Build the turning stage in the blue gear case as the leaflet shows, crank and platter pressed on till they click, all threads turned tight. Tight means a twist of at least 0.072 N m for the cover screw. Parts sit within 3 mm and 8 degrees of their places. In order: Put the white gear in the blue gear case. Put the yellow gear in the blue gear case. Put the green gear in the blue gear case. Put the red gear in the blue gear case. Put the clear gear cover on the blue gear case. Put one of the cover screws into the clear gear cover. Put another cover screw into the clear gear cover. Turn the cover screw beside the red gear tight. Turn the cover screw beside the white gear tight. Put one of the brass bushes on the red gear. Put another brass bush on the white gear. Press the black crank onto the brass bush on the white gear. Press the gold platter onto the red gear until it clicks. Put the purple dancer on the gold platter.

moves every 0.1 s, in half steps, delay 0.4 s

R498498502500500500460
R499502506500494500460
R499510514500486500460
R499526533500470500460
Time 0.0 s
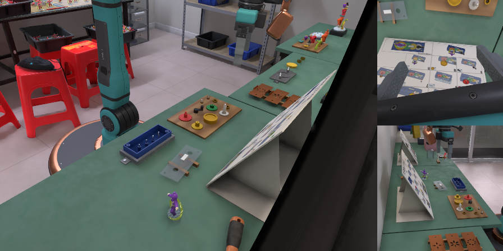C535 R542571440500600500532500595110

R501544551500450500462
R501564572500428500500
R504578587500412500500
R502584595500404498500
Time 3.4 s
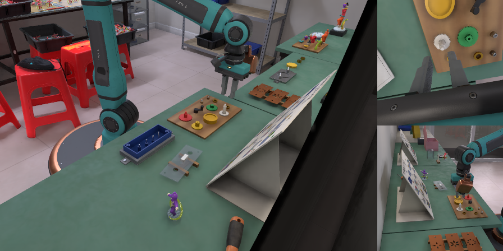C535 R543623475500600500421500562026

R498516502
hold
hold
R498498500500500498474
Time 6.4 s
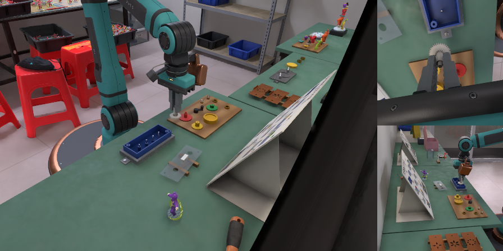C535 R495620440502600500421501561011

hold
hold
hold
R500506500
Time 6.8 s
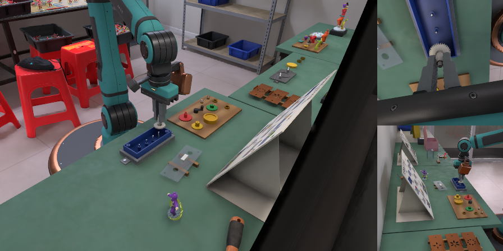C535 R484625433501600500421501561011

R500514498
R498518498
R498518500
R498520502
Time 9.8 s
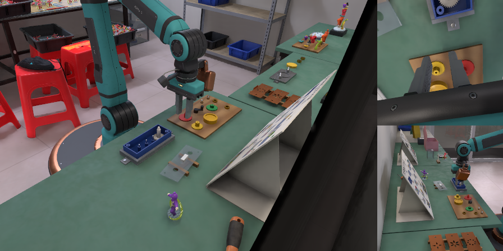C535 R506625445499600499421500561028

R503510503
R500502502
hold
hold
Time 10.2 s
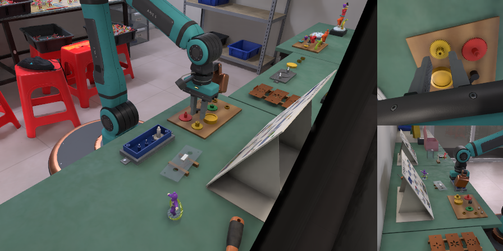C535 R516630451499600499420500561028

hold
R498506502
R498514502
R500528500
R500534500
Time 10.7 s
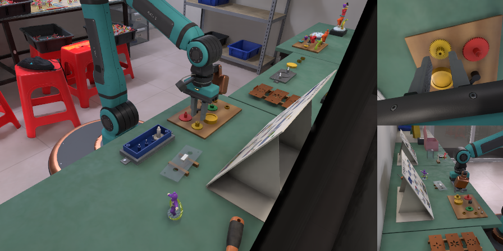C535 R516631451500600500420500561028

R500532500
R498524502
R498514502
hold
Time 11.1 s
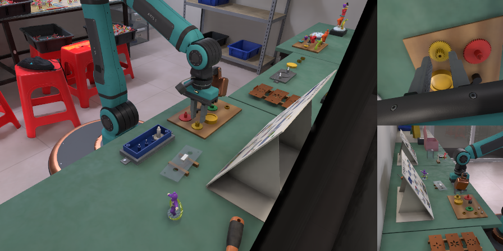C535 R516634451500600500420500561028

hold
R500498500500500500472
hold
hold
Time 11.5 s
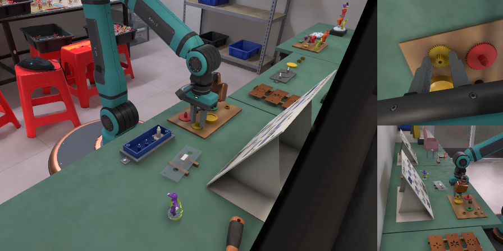C535 R516639451500600500420500561028

R498498502
hold
hold
hold
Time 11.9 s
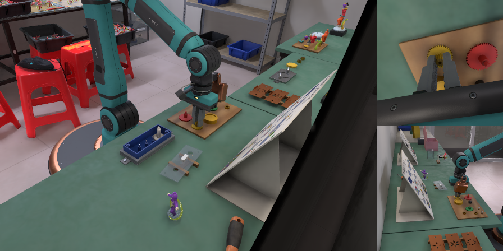C535 R516639451500600500420500561011

R500486500
R498472500
R496444499
R487424493
R460418475
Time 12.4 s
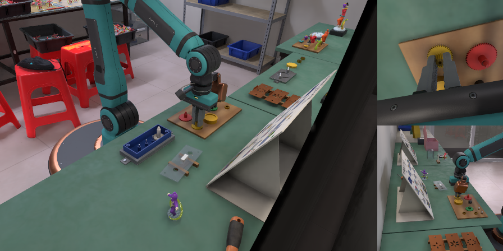C535 R516639451500600500420500561011

R432430455
R407456437
R393480428
R387494425
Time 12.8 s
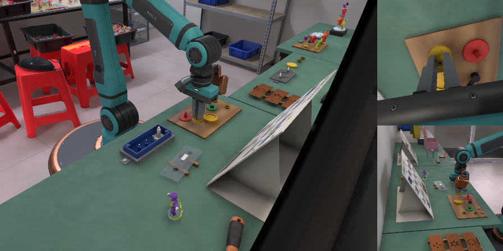C535 R515630451500600500420500560011

R385498425
R392504430
R407510439
R433518457
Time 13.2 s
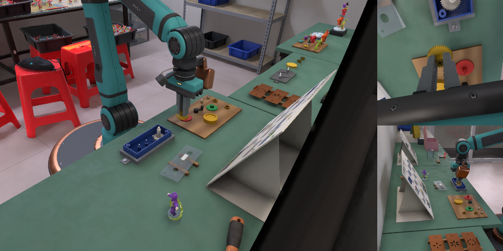C535 R500623440501600500420501560011

R462524476
R484520490
hold
hold
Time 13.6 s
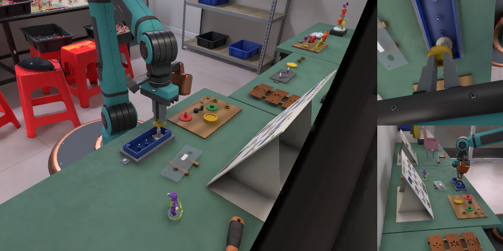C535 R483623429501600500420501561011

hold
R498498502
hold
R498502502
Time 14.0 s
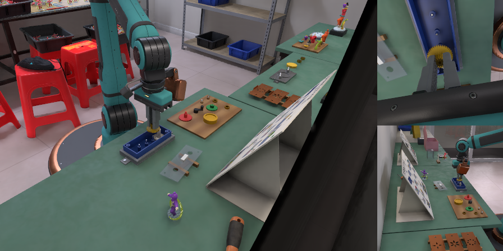C535 R480626427500600500420500561011

R498512502
R498522502
R498530500
R498530500
R498522500
R498518502
R498518502
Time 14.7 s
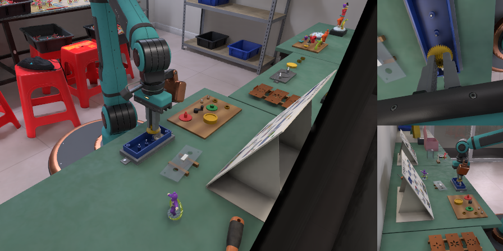C535 R480628427500600500420500561011

R498522502
R500522502
R500518502
hold
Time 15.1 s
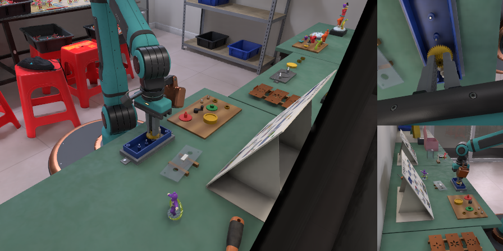C535 R480633427500600500420500561011

hold
hold
hold
R498498500500500500510
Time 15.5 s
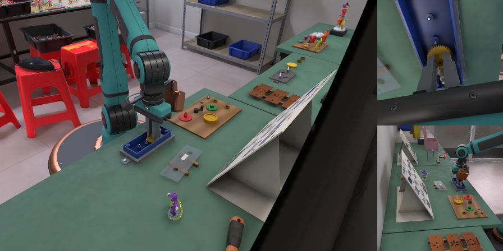C535 R480637427500600500420500561011

R498498500500500500509
hold
hold
hold
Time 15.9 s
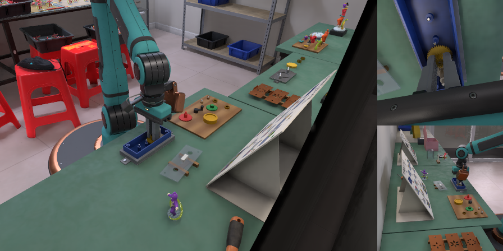C535 R480637427500600500420500561015

hold
R500488502
R499472504
R503444507
R509424514500500500508
R532426540
R557444567
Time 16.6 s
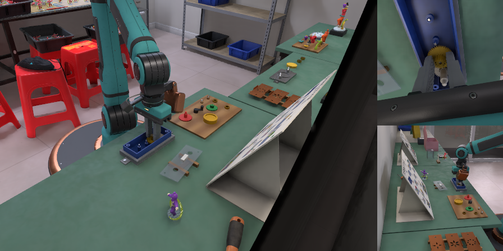C535 R480637427500600500420500561020

R577468590
R585486600
R588496605
R590500607
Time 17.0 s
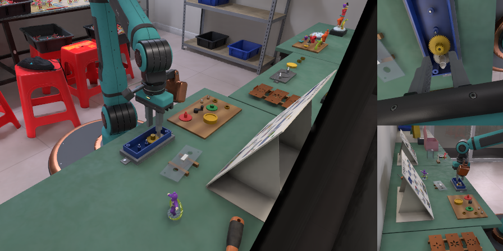C535 R482627429500600500420500561028

R590500607
R590500607
R590498605
R590500605
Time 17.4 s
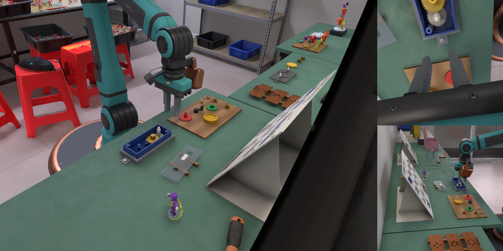C535 R496623445499600499420500561028

R590500605
R588504605
R577520592
R562538574
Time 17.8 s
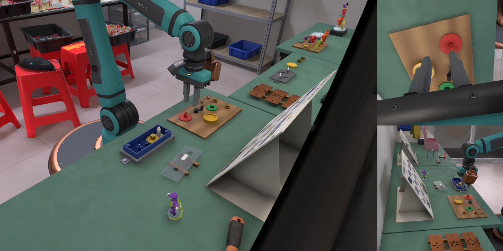C535 R511623462499600499420500561028

R539546547
R519542525
R506526509
hold
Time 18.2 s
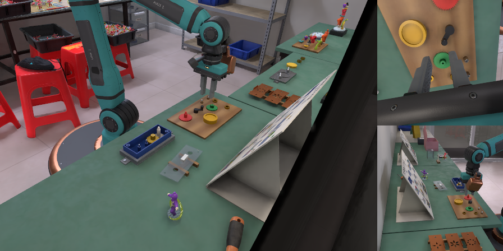C535 R526624479499600499420500561028

hold
R498500500
hold
hold
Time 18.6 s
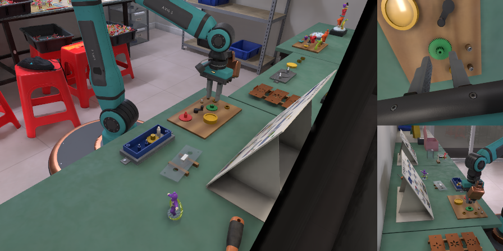C535 R531631485499600500420500561028

R500506500
R500514500
R500528500
R498536502
